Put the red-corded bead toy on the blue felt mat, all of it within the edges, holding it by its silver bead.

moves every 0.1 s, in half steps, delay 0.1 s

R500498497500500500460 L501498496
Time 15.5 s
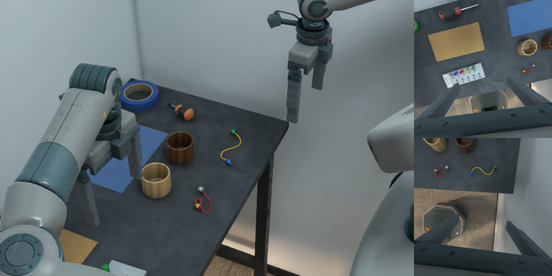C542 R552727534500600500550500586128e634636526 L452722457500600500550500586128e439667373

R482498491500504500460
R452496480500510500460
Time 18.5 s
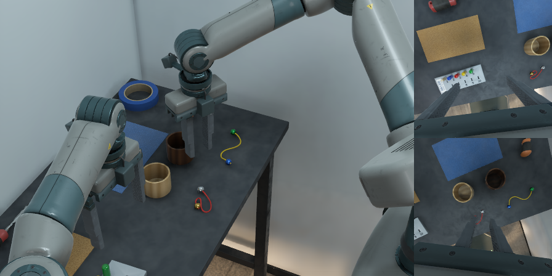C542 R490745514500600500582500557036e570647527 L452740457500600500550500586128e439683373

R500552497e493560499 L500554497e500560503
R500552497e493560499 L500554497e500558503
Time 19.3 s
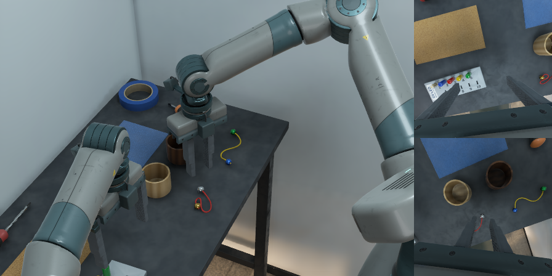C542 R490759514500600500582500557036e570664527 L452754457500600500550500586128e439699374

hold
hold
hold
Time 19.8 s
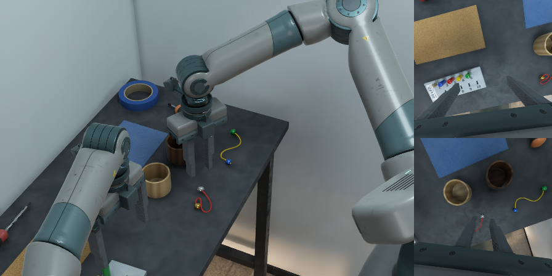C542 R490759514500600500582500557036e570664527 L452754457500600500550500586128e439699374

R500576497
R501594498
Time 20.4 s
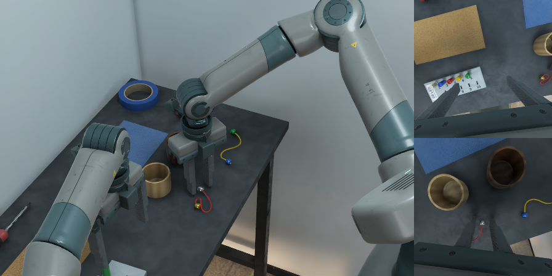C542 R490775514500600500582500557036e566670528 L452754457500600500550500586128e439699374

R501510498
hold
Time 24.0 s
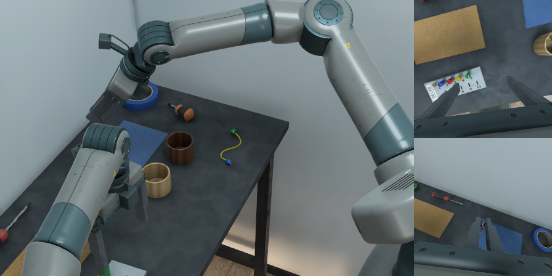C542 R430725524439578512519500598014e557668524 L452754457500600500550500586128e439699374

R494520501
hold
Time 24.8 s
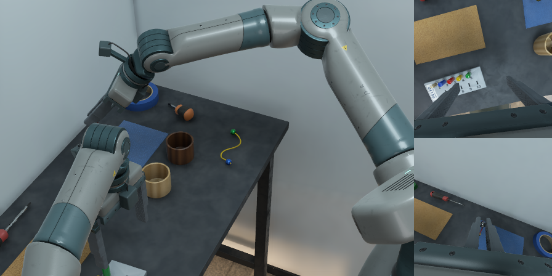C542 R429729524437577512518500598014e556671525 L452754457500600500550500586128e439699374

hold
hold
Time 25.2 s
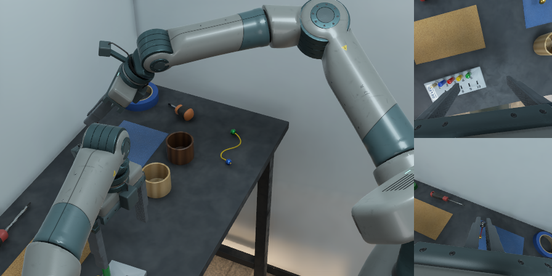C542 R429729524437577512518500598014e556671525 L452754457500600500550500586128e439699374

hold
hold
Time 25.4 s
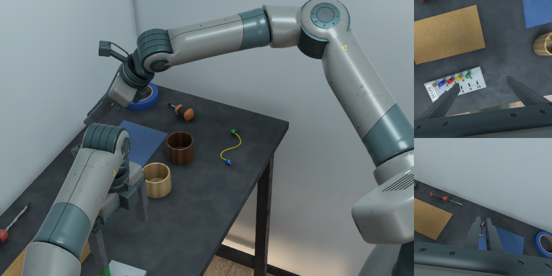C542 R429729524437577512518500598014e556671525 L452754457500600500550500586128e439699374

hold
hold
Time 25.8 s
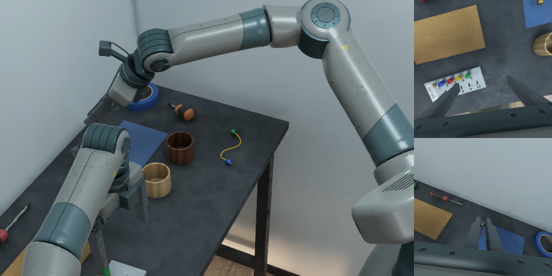C542 R429729524437577512518500598014e556671525 L452754457500600500550500586128e439699374

R501508496
R501522496500500503500
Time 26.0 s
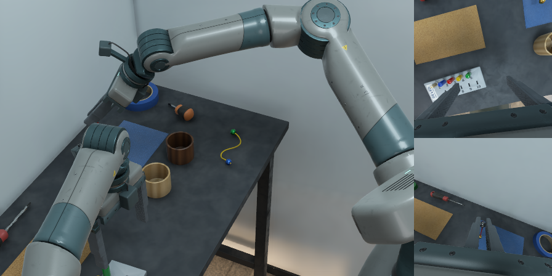C542 R429729524437577512518500598014e556671525 L452754457500600500550500586128e439699374

R501542498
R503560502
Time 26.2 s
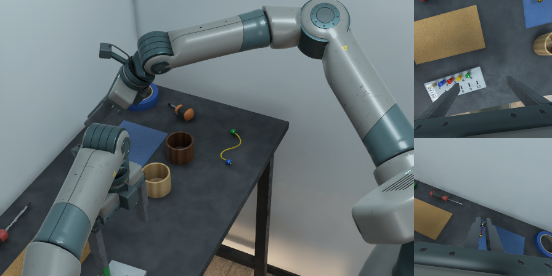C542 R429731524437576512518500598014e556671525 L452754457500600500550500586128e439699374

R509576512
R514586524
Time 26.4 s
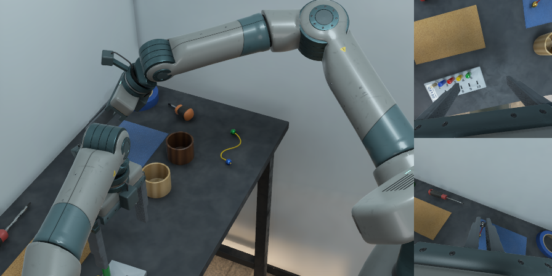C542 R429736524436576512518500598014e556673526 L452754457500600500550500586128e439699374

R525588542e512556530
R535584560
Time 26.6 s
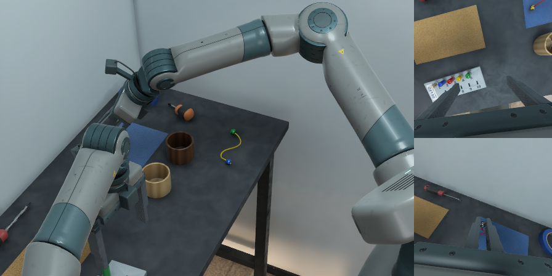C542 R430743526436576512518500598014e557675527 L452754457500600500550500586128e439699374

R544578580
R550572592e537542531
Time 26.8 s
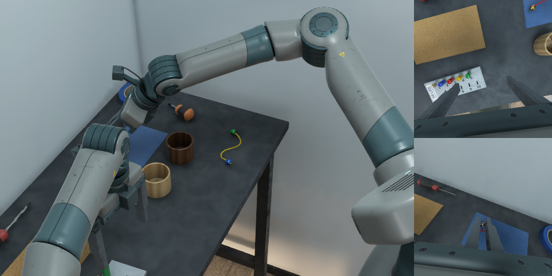C542 R433750532436576512518500598014e559680530 L452754457500600500550500586128e439699374

R553568602e535536527
R554564603e531526522
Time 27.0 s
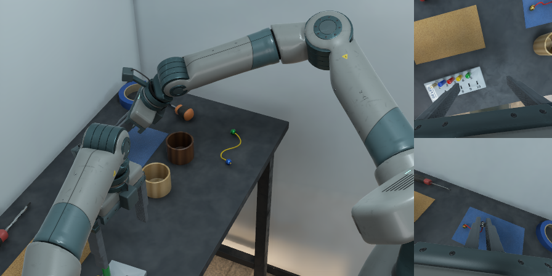C542 R436756539436576511518500598014e562684533 L452754457500600500550500586128e439699374

R551564598e528530519
R549564591e519526515
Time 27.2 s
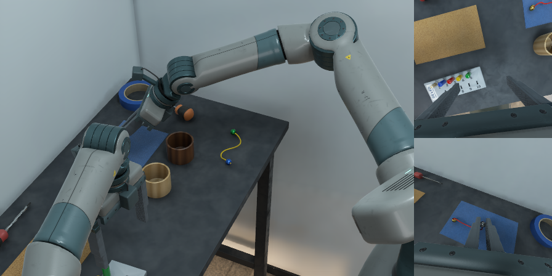C542 R441761548436576511518500598014e565685535 L452754457500600500550500586128e439699374

R541560577e513530513
R532552563e505526509
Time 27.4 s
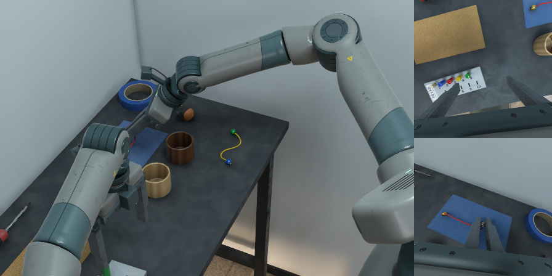C542 R444766555436576511518500598014e568687536 L452754457500600500550500586128e439699374

R523538543e498522506
R515526527e493514502 L501498496
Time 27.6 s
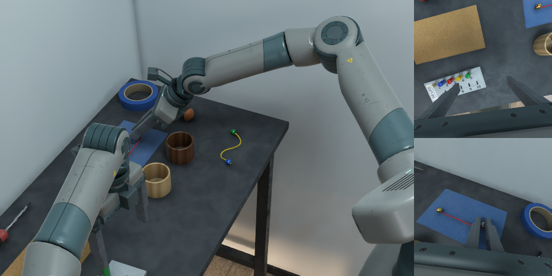C542 R447771560436576511518500598014e569689537 L452754457500600500550500586128e439699374

R509514512e490508500
hold
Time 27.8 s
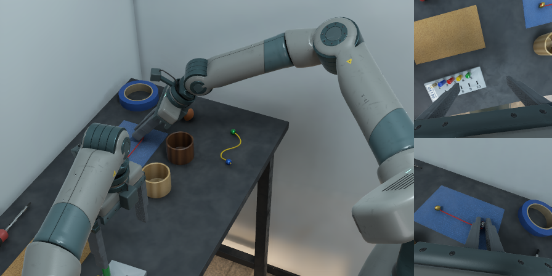C542 R448773562436576511518500598014e569690537 L452754457500600500550500586128e439699374

hold
hold
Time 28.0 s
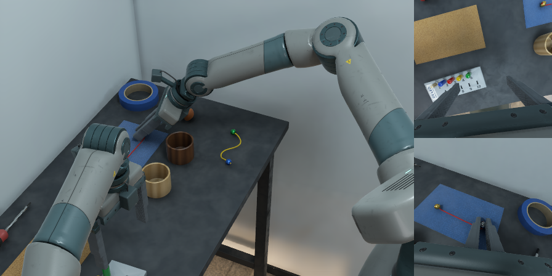C542 R448774563436576512518500598014e569690537 L452754456500600500550500586128e439699373

hold
hold
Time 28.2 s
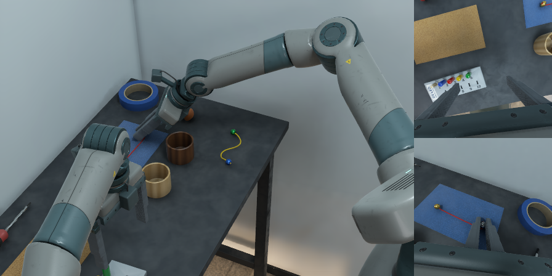C542 R448774563436576512518500598014e569690537 L452754456500600500550500586128e439699373

hold
R501496496
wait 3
R501496496500500500518
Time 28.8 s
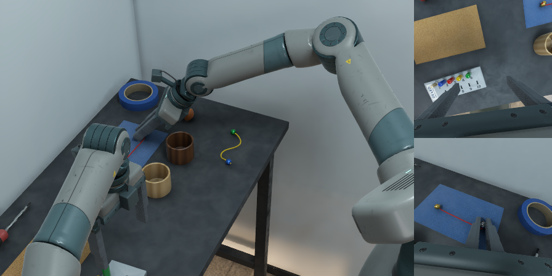C542 R448774562436576512518500598014e569690537 L452754456500600500550500586128e439699373

hold
hold
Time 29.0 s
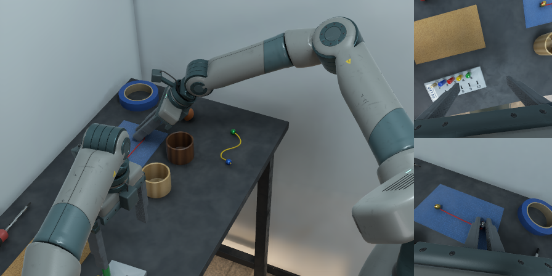C542 R448774562436576512518500598031e569690537 L452754456500600500550500586128e439699373

hold
R505486496
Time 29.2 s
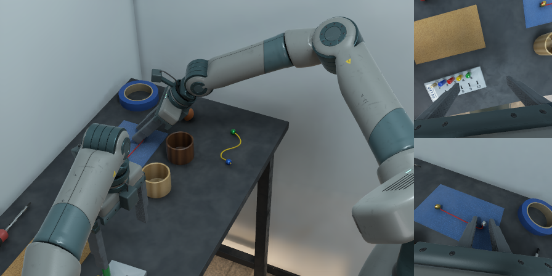C542 R448774562436576512518500598032e569690537 L452754456500600500550500586128e439699373

R514464495
R525432494500500500540
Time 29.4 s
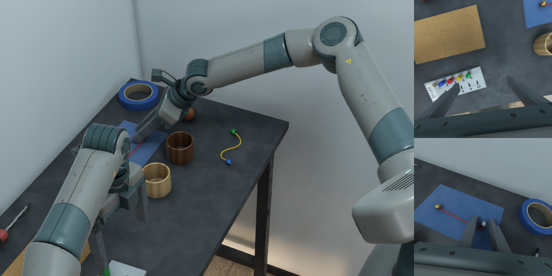C542 R448773562436576512518500598032e569690537 L452754456500600500550500586128e439699373

R537402491500500500540
R543384490500500500540
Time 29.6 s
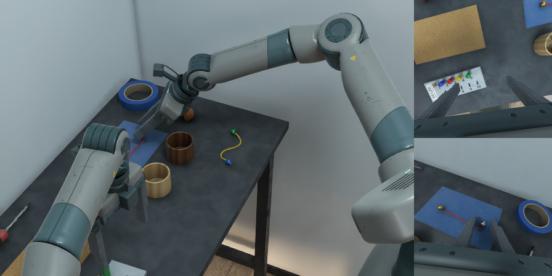C542 R450768562436576512518500598056e571688537 L452754456500600500550500586128e439699373

R544376489501500498540
R537396491501500498540
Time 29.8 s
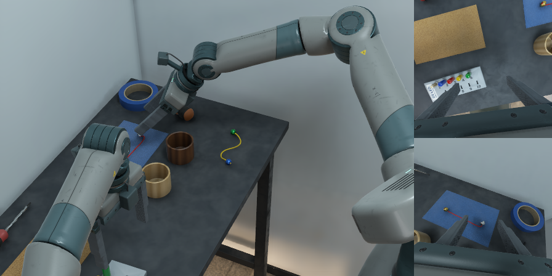C542 R454758562436576512518500598096e576683537 L452754456500600500550500586128e439699373

R525434491498500499518
R512468494498500499500
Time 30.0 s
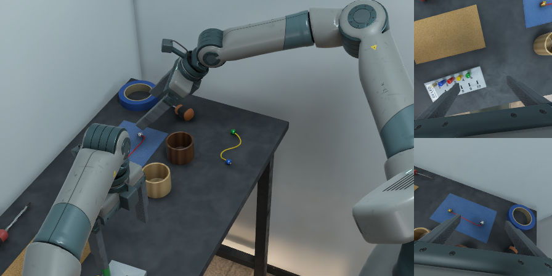C542 R457750561436576512518500598128e581679536 L452754456500600500550500586128e439699373

hold
hold
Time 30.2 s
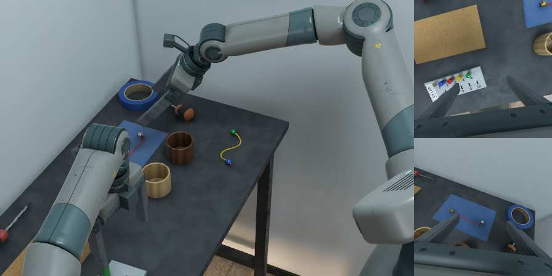C542 R457748561436576512518500598128e582678536 L452754456500600500550500586128e439699373

hold
hold
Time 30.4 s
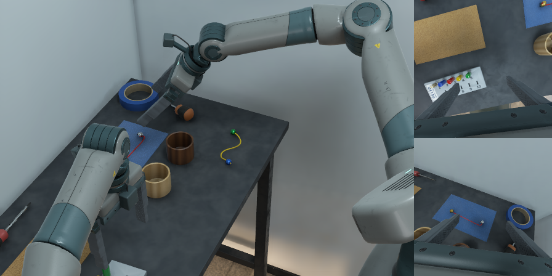C542 R457748561437576511518500598128e582678536 L452754456500600500550500586128e439699373

hold
hold
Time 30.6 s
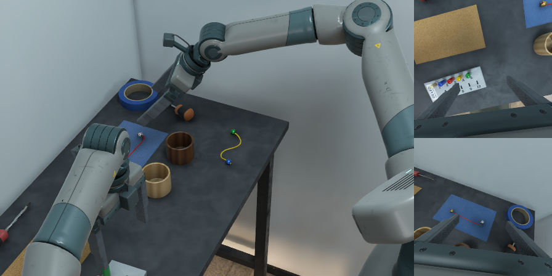C542 R457748561437576511518500598128e583678536 L452754456500600500550500586128e439699373

hold
hold
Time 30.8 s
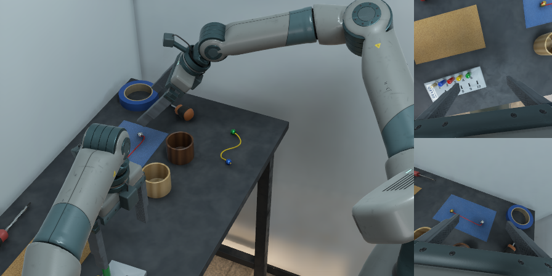C542 R457748561437576511518500598128e583678536 L452754456500600500550500586128e439699373

hold
hold
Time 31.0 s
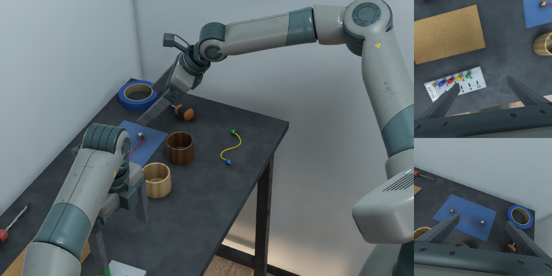C542 R457748561437576511518500598128e582678536 L452754456500600500550500586128e439699373

done
